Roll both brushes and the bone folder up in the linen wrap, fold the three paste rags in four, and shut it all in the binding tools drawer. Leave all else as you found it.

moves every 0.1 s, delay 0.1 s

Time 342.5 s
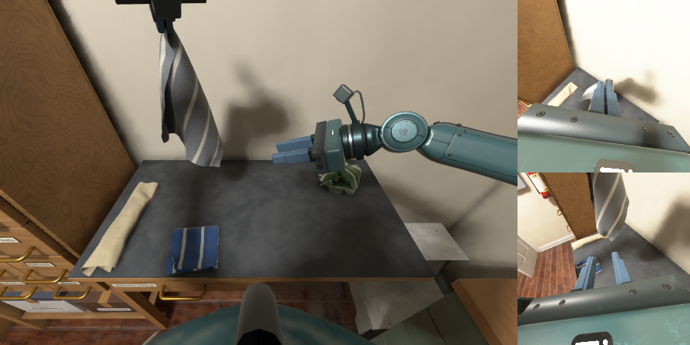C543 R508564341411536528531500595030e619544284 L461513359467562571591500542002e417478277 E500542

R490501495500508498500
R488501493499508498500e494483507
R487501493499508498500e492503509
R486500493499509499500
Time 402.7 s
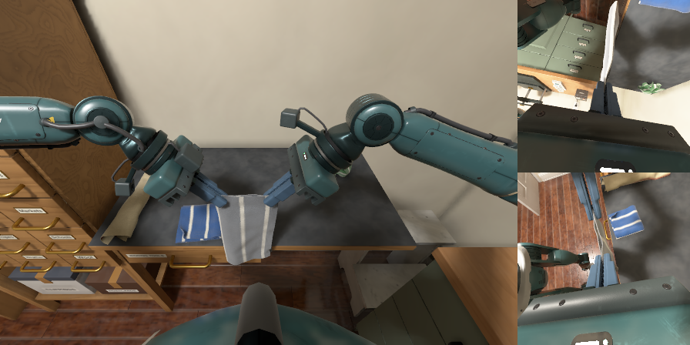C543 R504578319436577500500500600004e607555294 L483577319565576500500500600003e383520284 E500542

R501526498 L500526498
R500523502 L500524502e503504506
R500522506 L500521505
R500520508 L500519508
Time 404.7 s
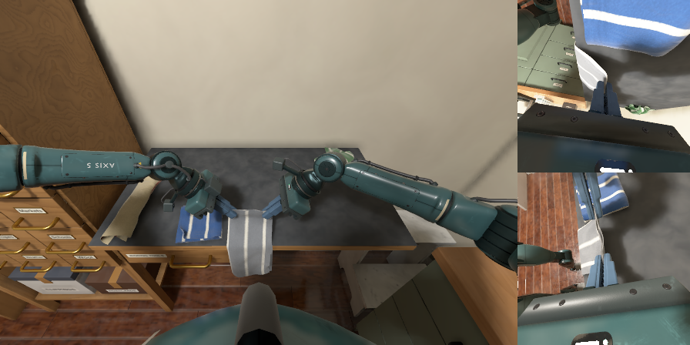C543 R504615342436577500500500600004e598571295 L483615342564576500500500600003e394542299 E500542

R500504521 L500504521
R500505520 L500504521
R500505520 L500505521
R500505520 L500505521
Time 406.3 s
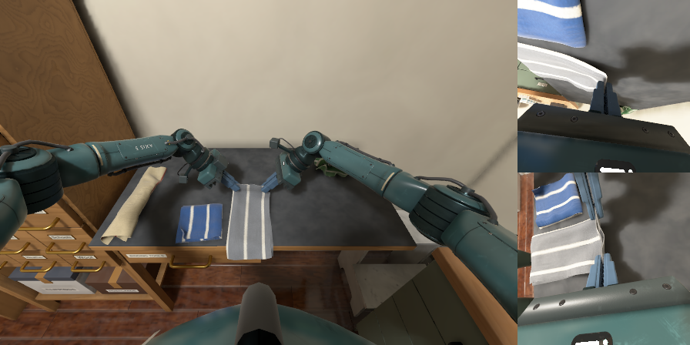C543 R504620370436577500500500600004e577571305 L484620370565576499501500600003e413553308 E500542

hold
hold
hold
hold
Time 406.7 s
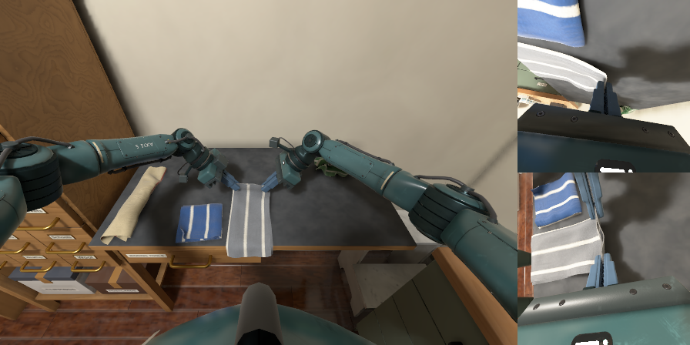C543 R504620370436577500500500600004e577570305 L484619370565576500501500600003e413552309 E500542

hold
hold
hold
hold
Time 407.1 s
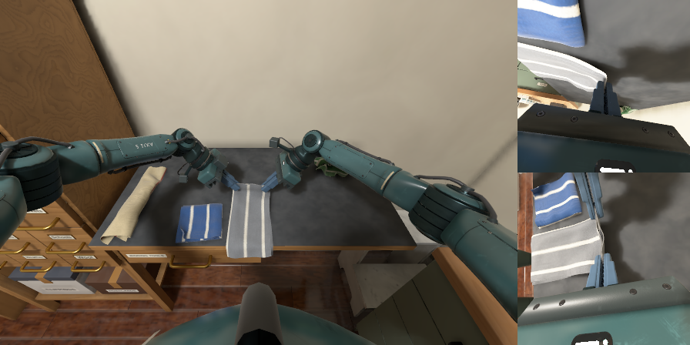C543 R504620370436577500500500600004e577570305 L484619370565576500501500600003e413552309 E500542

hold
hold
hold
hold
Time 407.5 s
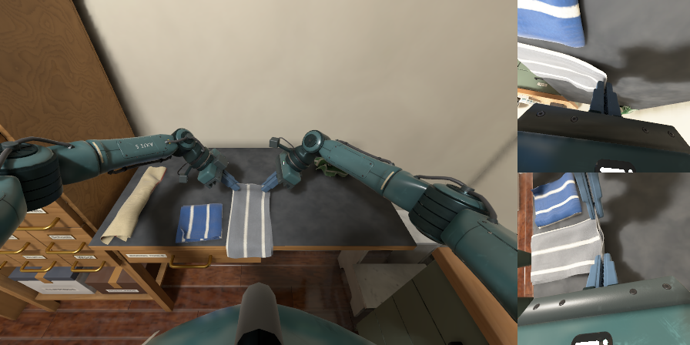C543 R504620370436577500500500600004e577570305 L484619370565576500501500600003e413552309 E500542

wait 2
R500500504 L500500503
R500500507 L500500507
R499499509 L500499509
R499499507 L500498508
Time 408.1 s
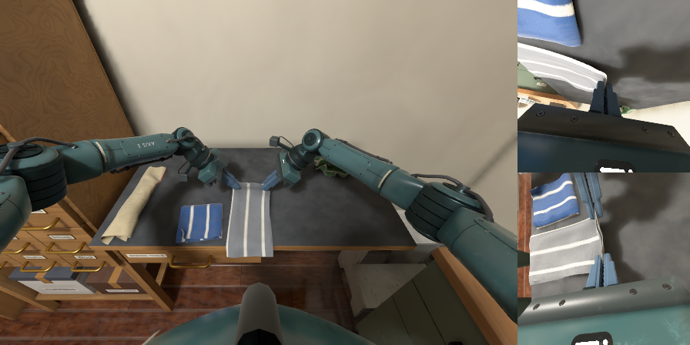C543 R504620372436577500500500600004e576570306 L483619372565576499501500600003e414552309 E500542

R500495501502501500500 L500494501502498501500
R500490494503502500500e518497496 L501491493503497501500
R501487490504503500500e524496494 L500487489504497500500
R500487489504503500500e523496494 L500487488503498500500
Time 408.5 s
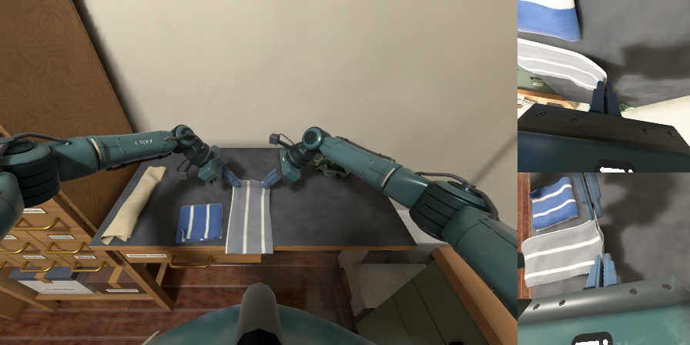C543 R504617371436577503502497600004e577569306 L484617371564577503498497600003e413550309 E500542

R500488489504503500500 L499488489503497500500
R500488489504503500500 L500488489504497500500
R500489488504503500500 L500490487504497500500
R500493486504504500500 L500493486504497500500
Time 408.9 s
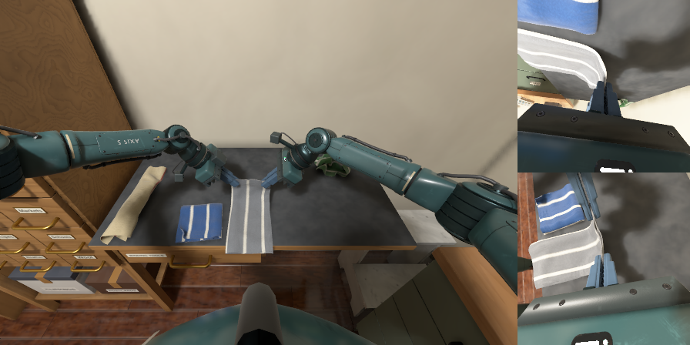C543 R504612366437577511507491599004e586567303 L484611367564576510494492599003e405545306 E500542

R500495485504504500500 L500495485503497500500
R500495485505503500500 L500494485503497500500
R500494486505503500500 L500494485504497500500
R500494486504504500500 L500495485504497501500
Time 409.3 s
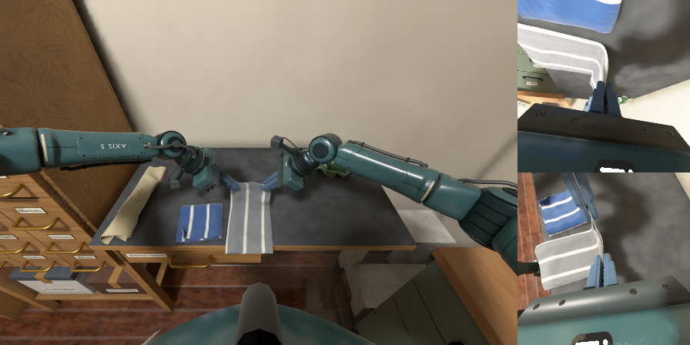C543 R504609360438576519512485598004e593567300 L483609360563576517489487599003e400539303 E500542

R500494485504504499500 L500495485504497501500
R501495485504503499500 L500495485504497500500
R501498486504503500500 L500498486503497500500
R500503487504503500500 L500502487503497501500
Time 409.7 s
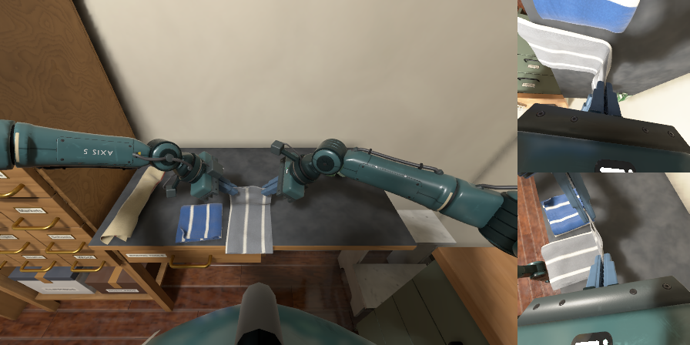C543 R504607354439575527517479596004e598566297 L483607354562575525485481597003e397532300 E500542

R500505487504503499500 L500504488503498501500
R500504487504503500500 L501504486503498500500e504485500
R500503487503503500500 L502505483e493506496
R501504487503503500500e506502494 L501504485503498500500e481526490
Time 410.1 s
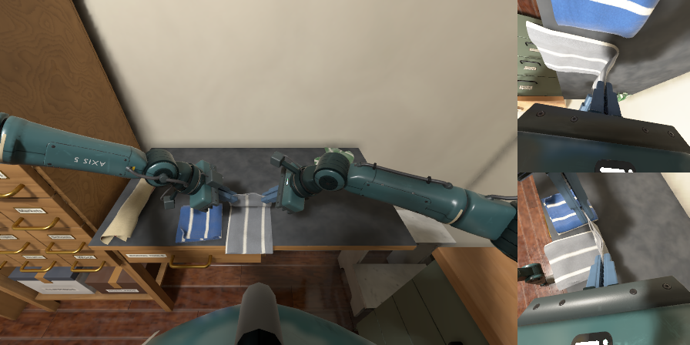C543 R504609348441573534521473594004e601568294 L484609348560574530482476596003e398525300 E500542

R500504488504503499500 L498504489504497501500e480529489
R499503487504503499500 L498502490504496500500e485520490
R500504487503503500500 L500503488503497500500e491516493
R501504487503503500500 L500504488503497500500
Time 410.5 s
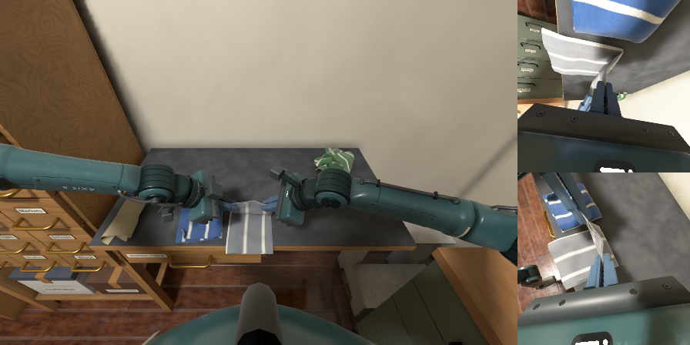C543 R504610343443572540525468592004e604569291 L483610343559573535478472594003e391534296 E500542

R500505488504503500500 L500505488504497500500
R500507488504503500500 L499507488504497500500
R500508488504503500500 L500508488504498501500
R501508488504503499500 L500509489503498501500
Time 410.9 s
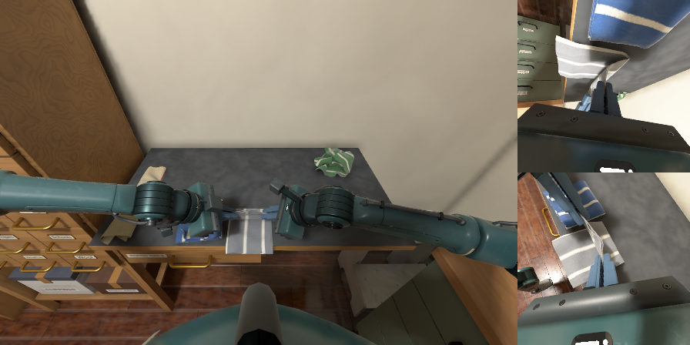C543 R504613338445569546529464589004e605573288 L483613338557571541475468591003e387543293 E500542

R501509488504503499500 L500509488503497500500
R500508489504503500500 L500508489503497500500
R500505493503502500500 L500504493503498500500
hold
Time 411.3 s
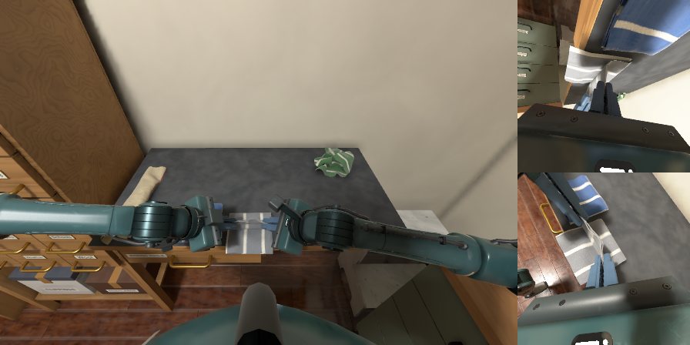C543 R504616333447567552532459585004e605578284 L484616333555570546472463589003e385551290 E500542

hold
hold
hold
R500504495 L499504496498501500500
R500507491 L499508492497502500500
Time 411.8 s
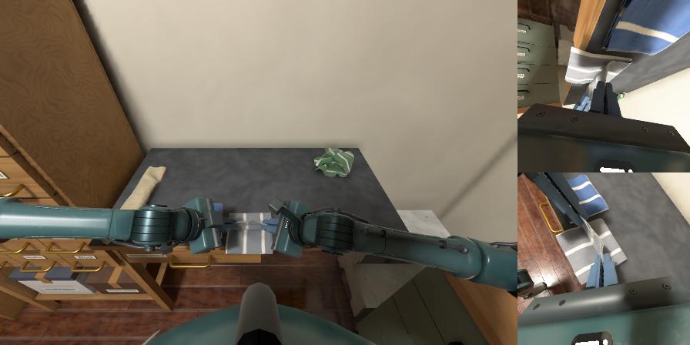C543 R504617333448567553532458585004e605579283 L483616333555569547471463588003e385552289 E500542

R501509489 L500509490496503500500
R501509490 L500509489496503500500
R500509491 L500508490e500500500
R500507492 L499508491
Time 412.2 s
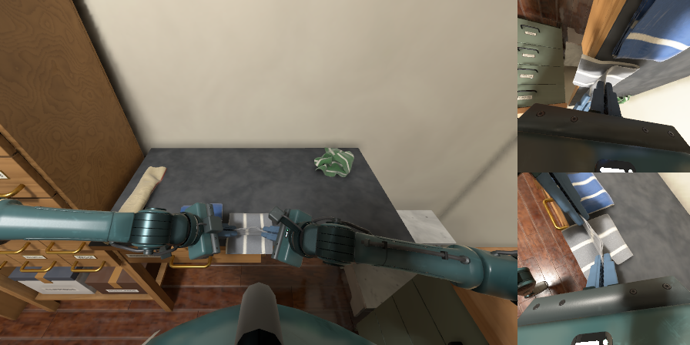C543 R504620329448567553532458585004e605581281 L484620329557571541475467591003e385552289 E500542

R500507492 L500507492
R501506493 L500507493
R500505495 L500504496
R500502498
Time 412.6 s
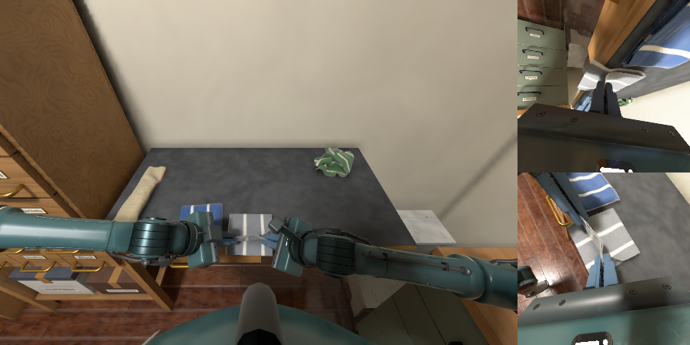C543 R504623326448567553532458585004e605583279 L483623326557572541475468591003e385554288 E500542

hold
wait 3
R500500499500501500520 L500500498500500500521
R500500497 L500500496
R500500497500500500500
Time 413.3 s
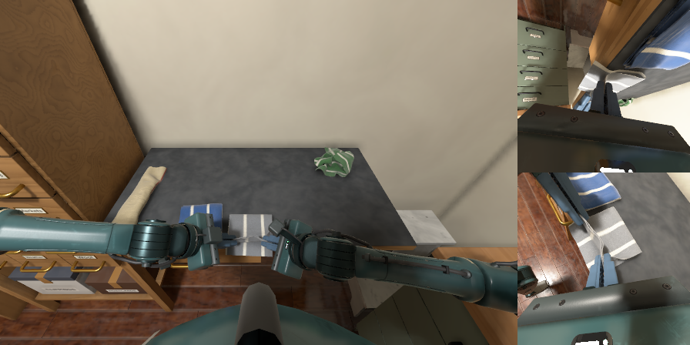C543 R504623325448567553532458585006e605584278 L483623325557572541475468591006e385555288 E500542

hold
hold
hold
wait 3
R502498498 L498498498
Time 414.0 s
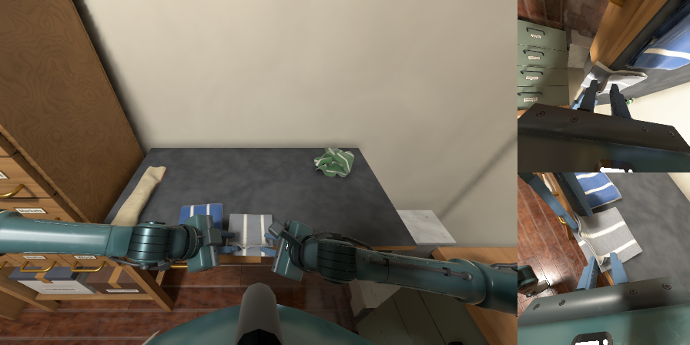C543 R504623324448567553532458585024e606584278 L483623324557572541475468591024e384555287 E500542

R504496496 L496496496
R505495495 L495495495
R505495495 L495495495
R505495495 L495495496
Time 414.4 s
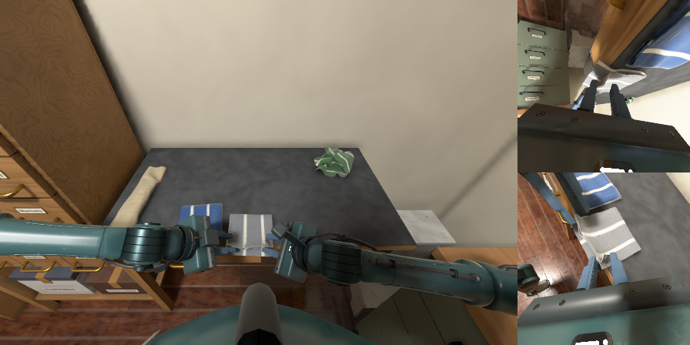C543 R506622323448567553532458585024e607583277 L482622323557572541475468591024e383554286 E500542

R505495495 L495494495
R508491497 L492491496
R511487498 L489488497
R512485498 L488486498
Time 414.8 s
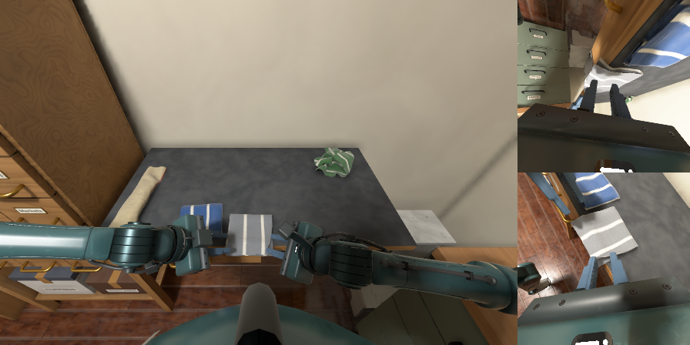C543 R509619321448567553532458585024e610581275 L479618321557572541475468591024e380552283 E500542

R512485498 L488485498
R512485498 L488485498e490482489
R511486498 L489486498e492483490
R507491499 L493491498e496491493
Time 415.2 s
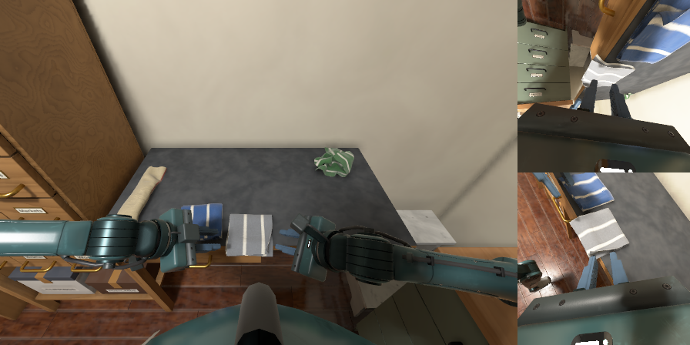C543 R514612320448567553532458585024e615576274 L474612320557572541475468591024e376546278 E500542

Le499498497
hold
R500500500
hold
B501496500
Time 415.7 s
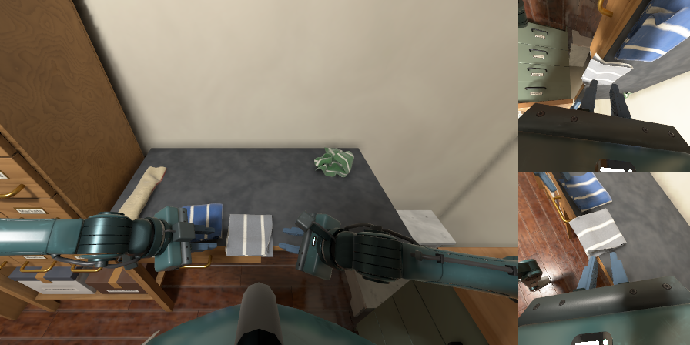C543 R515611320448567553532458585024e616574273 L473611320557572541475468591024e375544276 E500542

B503489500
B505480500
B506473500
B507469500
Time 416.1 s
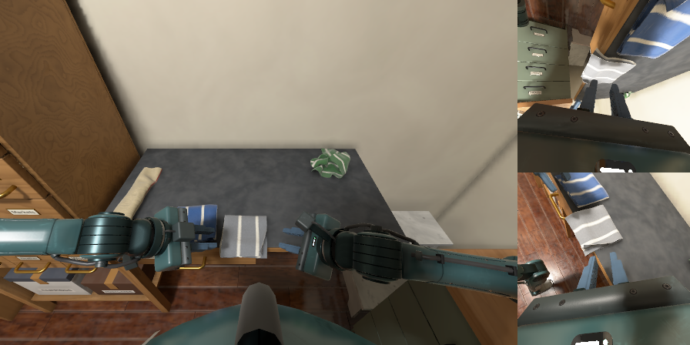C543 R515611320448567553532458585024e615574273 L473611320557571541475468591024e374544276 E500542

B508467500
B508468500
B507471500
B506476500
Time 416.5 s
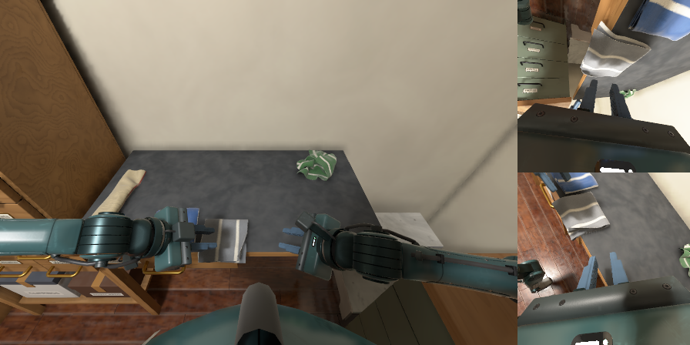C543 R515611320448567553532458585024e614574272 L472611320557572541475468591024e373544276 E500542

B504482500
B502491500
hold
hold
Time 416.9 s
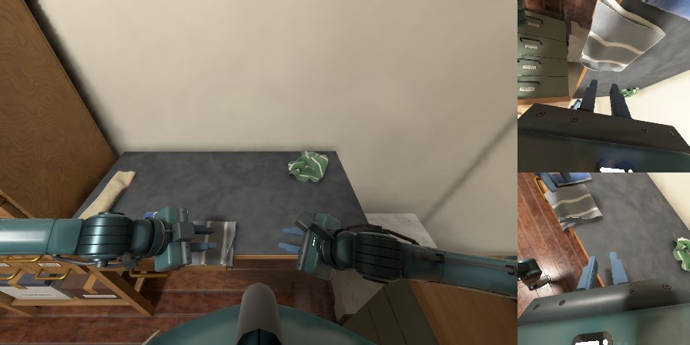C543 R515611320448567553532458585024e616574273 L472611320557572541475468591024e374544276 E500542

L505497513504503504503 B500500500
L512493526508506508500
L516491534510507509500
L514491533510507509500e521488529
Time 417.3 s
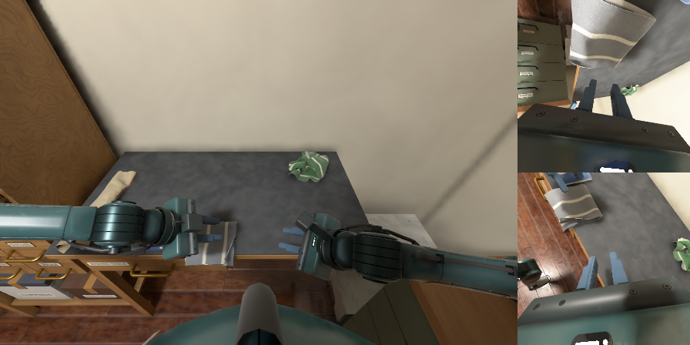C543 R515611320448567553532458585024e616574273 L476609327554573543483460590027e378543281 E500542

L513491532511507509500e521486526
L514491533511507509500
L515491533510507509500
L515492532510507509500
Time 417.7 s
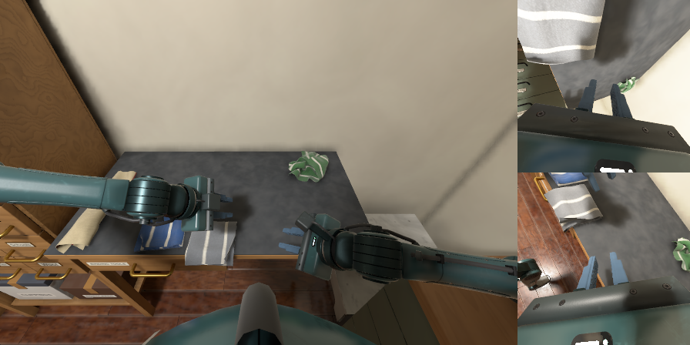C543 R515611320448567553532458585024e616574273 L482605340549572549498445584027e387538293 E500542

L519499530509507507500
L523507527509506504500
L526511526508506503500e528508520
L526511525508506503500
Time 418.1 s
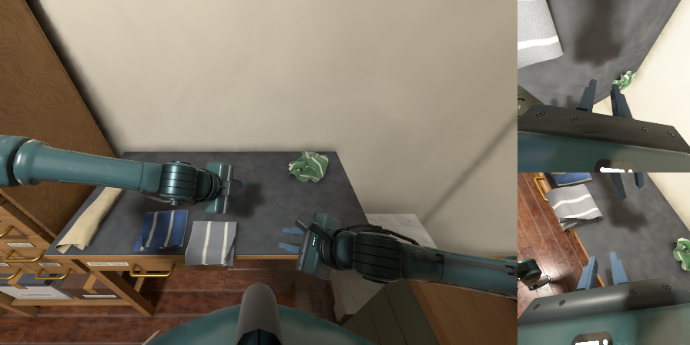C543 R515611320448567553532458585024e616574273 L490606353548570553511435575027e397536301 E500542

L526511526508506503500
L526512525508506503500
L526511526508506503500
L526510526508506503500
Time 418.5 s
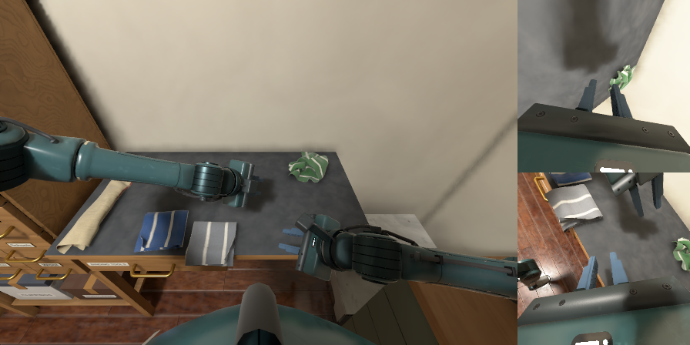C543 R515612320448567553532458585024e616574273 L502611364549566557520428566027e410541308 E500542

L526510525508506503500
L526511525508506503500e532509509
L526511526508506503500e534510508
L526510526508506504500e532516505
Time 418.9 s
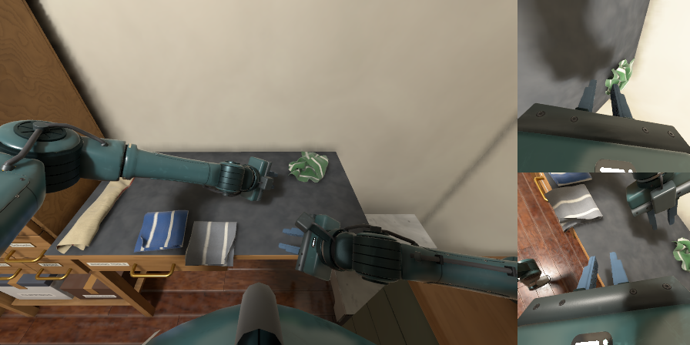C543 R515611320448567553532458585024e616574273 L513615374552562560529422555027e423546313 E500542

L526511525508506503500e532519503
L524510524508506503500e531518501
L515506515e518512499
Le507506500
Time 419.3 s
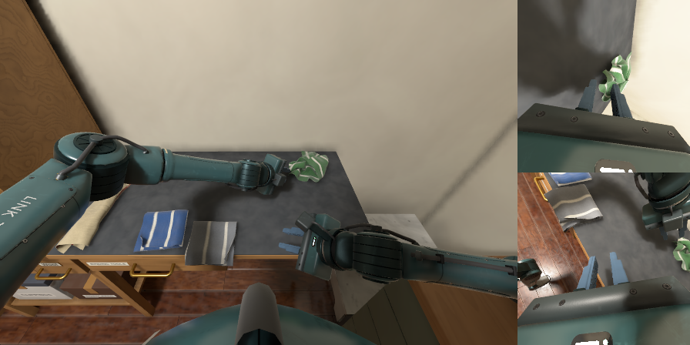C543 R515611320448567553532458585024e616574273 L523619385554557562537418544027e437552314 E500542

hold
hold
hold
hold
L500501500
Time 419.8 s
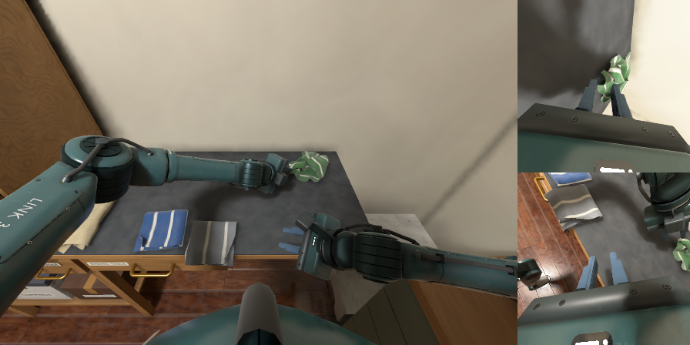C543 R515611320448567553532458585024e616574273 L524619385554557562537418543027e438553314 E500542

hold
L500501500
hold
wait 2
L504501504503501497515
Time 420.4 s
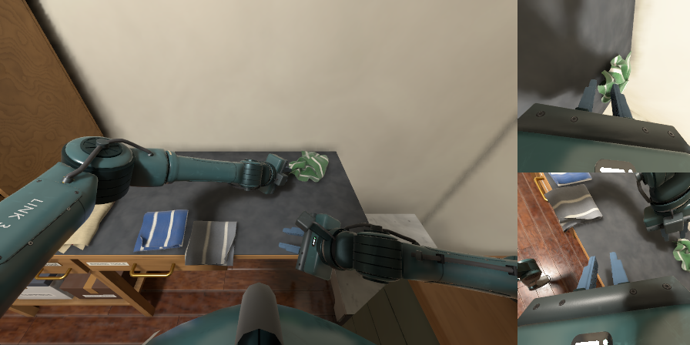C543 R515611320448567553532458585024e616574273 L524619385554557562537418544027e438553314 E500542

L507502508506501495500
L508503510508500494500e499540489
L506502511507499494500e500542486
L503503509505499496500e504529490
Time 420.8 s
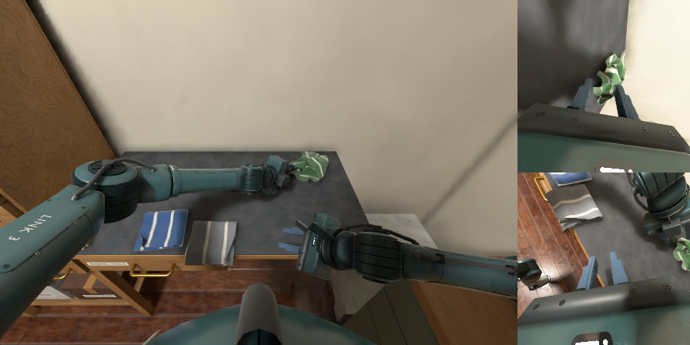C543 R515611320448567553532458585024e616574273 L526620388558548566532412536042e438562312 E500542

L504501508e508512496
L506500507e511503499
L506501506e511501500
L505501505e510500500
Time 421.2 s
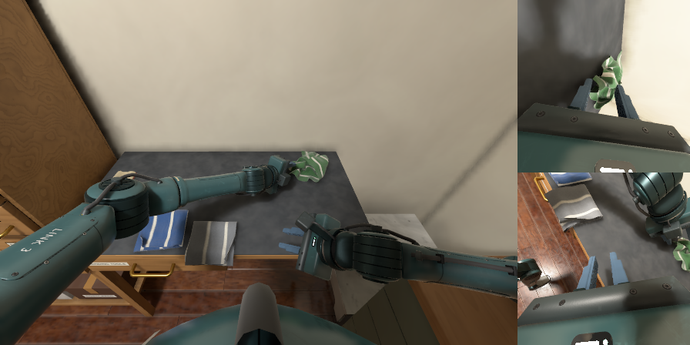C543 R515611320448567553532458585024e616574273 L528621391559545567530411534042e441570309 E500542

L505500505e509500500
L505499505e509500500
L504500505e509499500
L505500505e510499500
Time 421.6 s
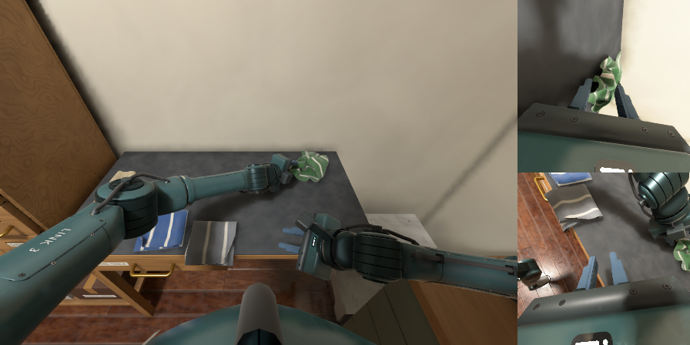C543 R515611320448567553532458585024e616574273 L530621394559545567529411534042e445570309 E500542

L504500505e510498500
L504500505e510497500
L504500505e510496500
Le507498501
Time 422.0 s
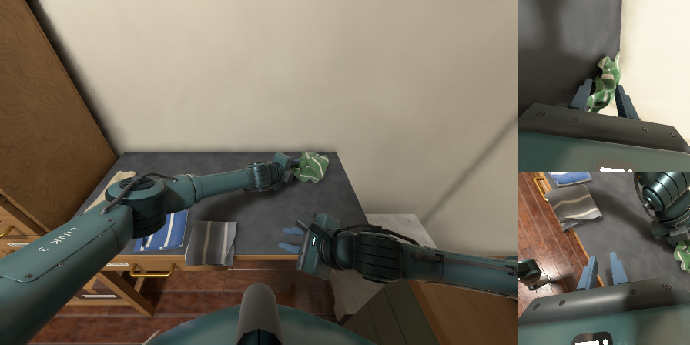C543 R515611320448567553532458585024e616574273 L532621396559545567529411534042e449569309 E500542

L501500501
hold
hold
L502500500
L503500500
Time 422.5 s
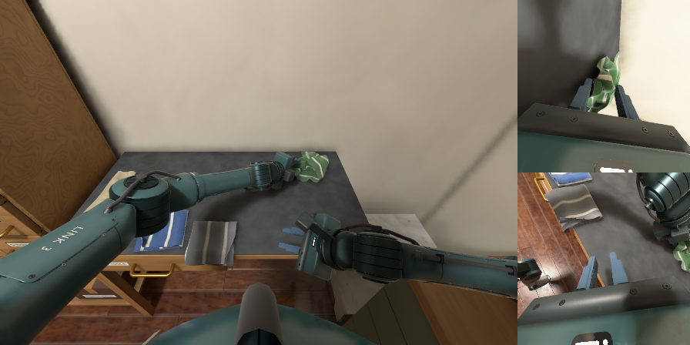C543 R515611320448567553532458585024e616574273 L532621396559545567529411534042e451568309 E500542

L504500501
L504500501
L505500501
L504500502
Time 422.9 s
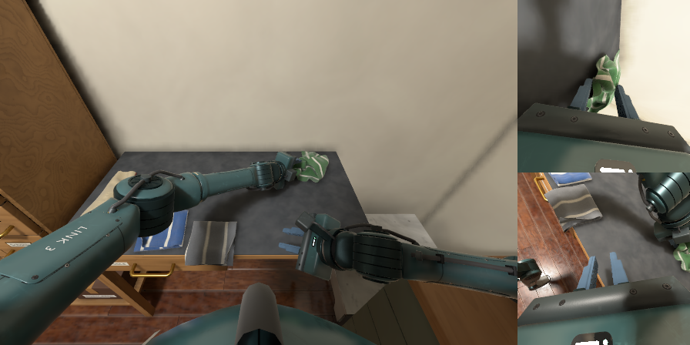C543 R515611320448567553532458585024e616574273 L534621396559545567529411534042e453568309 E500542

L504500502
L504500502
L503500502
hold
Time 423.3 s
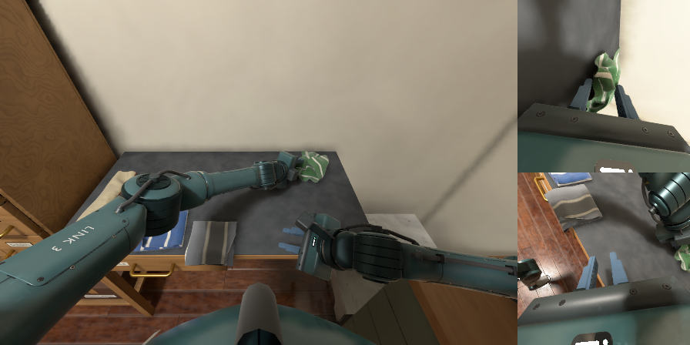C543 R515611320448567553532458585024e616574273 L535621397559545567529411534042e456567309 E500542

hold
hold
L500501500499500500496
L501501501
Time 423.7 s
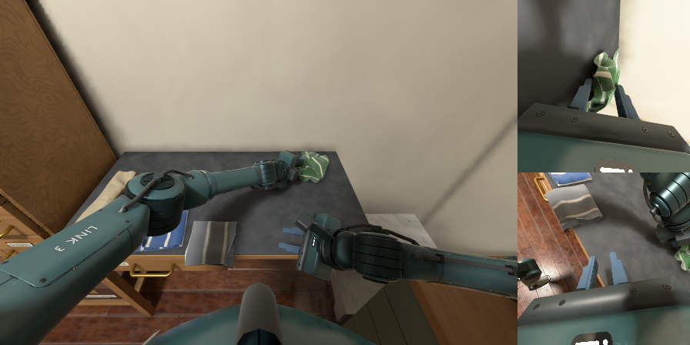C543 R515611320448567553532458585024e616574273 L536621397559545567529411534042e457567309 E500542

L501500501500500500496
hold
L500501500500500500496
hold
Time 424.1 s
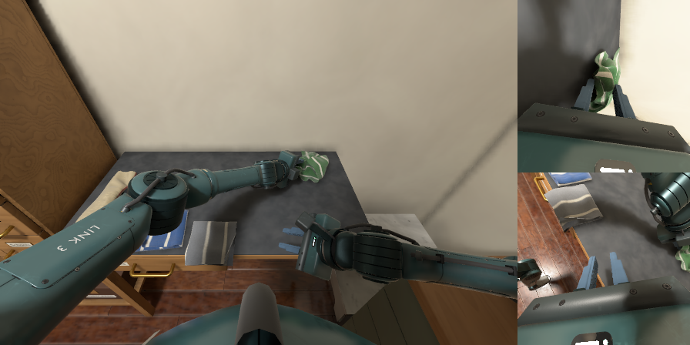C543 R515611320448567553532458585024e616574273 L536621398559545567529411534035e458566309 E500542

L500500500500500500496
hold
L500500500500500500496
hold
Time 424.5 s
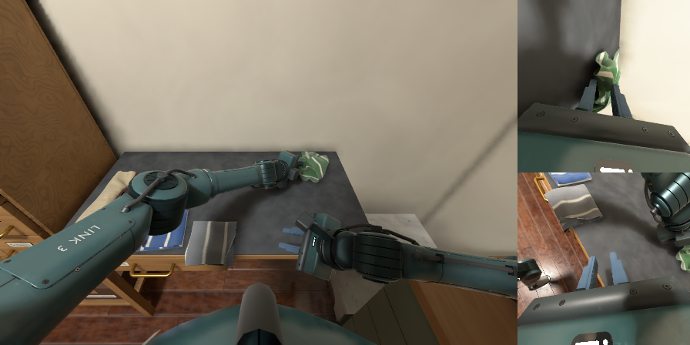C543 R515611320448567553532458585024e616574273 L536621398559545567529411534027e458566309 E500542

L500500500500500500496
hold
L500500500500500500496
hold
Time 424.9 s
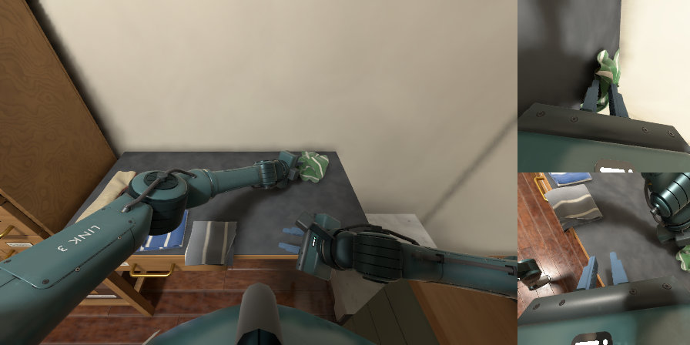C543 R515611320448567553532458585024e616574273 L536621398559545567529411534019e459566309 E500542

L500500500500500500496
L500500500
L500500500500500500497
hold
L500500500500500500497
L500500500500500500506
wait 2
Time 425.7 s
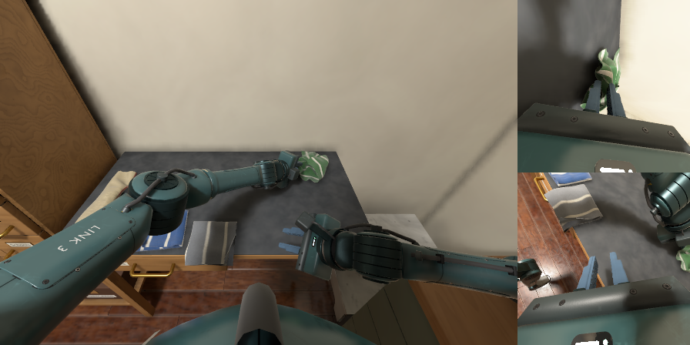C543 R515611320448567553532458585024e616574273 L536621398559545567529411534013e459566309 E500542

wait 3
L500500500500500500490
hold
hold
L500500500500500500495
L500500500500500500495
L500500500500500500495
hold
hold
R500500500500500500506 L498498498
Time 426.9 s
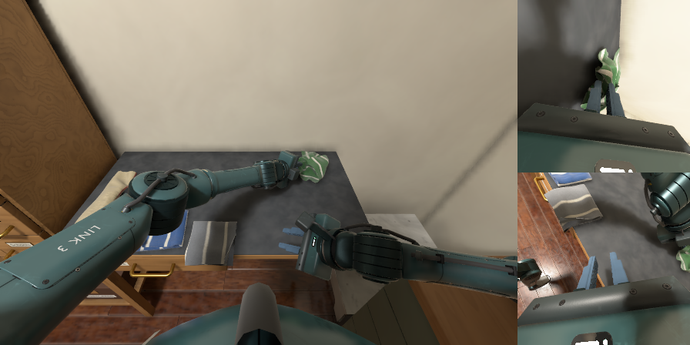C543 R515611320448567553532458585024e616574273 L536621398559545567529411534011e459566309 E500542

L496495497
L494494496
L495493496
L495494496
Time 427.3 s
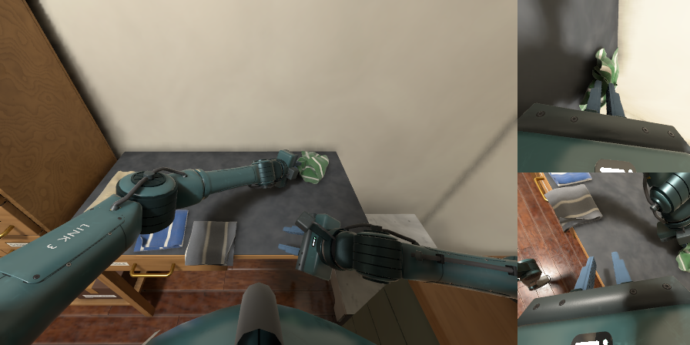C543 R515611320448567553532458585030e616574273 L534619397559545567529411534011e454566310 E500542

L494493496
L494493496
L494492496e486501501
R501497500499500501500 L493484494498499502500e483492504
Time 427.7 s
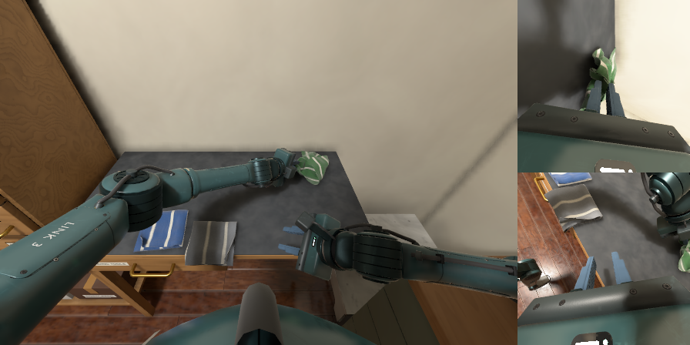C543 R515611320448567553532458585030e616574273 L532616395559545567529411534011e448566310 E500542

R502494501498500502500 L491476491496498503500e478481506
R502492501497500502500 L489470489495497504500e478473508
R502493501497501502500 L488471489495497504500e481471507
R502493501498501502500 L489471489495497504500
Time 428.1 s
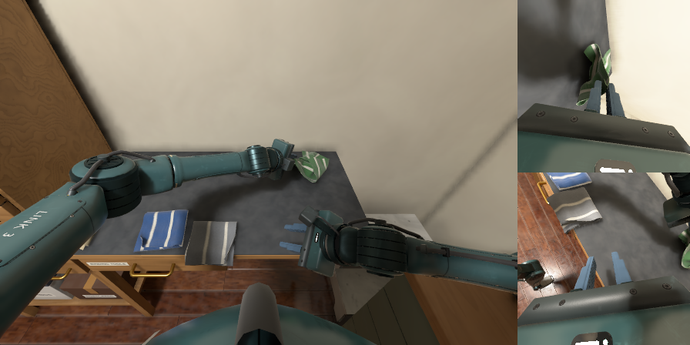C543 R516609320446567551533461586030e617572273 L528606391554551567532414540011e439560313 E500542

R502493501498500502500 L489471490495497504500
R502492501498500502500 L489471490495497504500
R503492502497500502500 L489470490495498504500
R503493501497500502500 L489470490495498504500
